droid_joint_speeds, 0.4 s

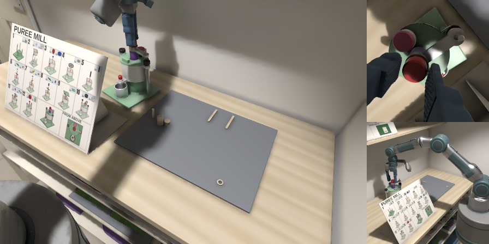R joints -21 44 66 0 69 -101, 670 240 216, 1 0 -100, -85 -53 -1, 35. Torso joints 234. Base. Camera 113 -322 546, 64 36 -68, 54 -84 6

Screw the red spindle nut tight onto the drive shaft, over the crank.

[0.04, 0.07, -0.13, 0.02, 0.05, -2.24, 0.61, 0.000, 0.000, 0.000, 0.000]
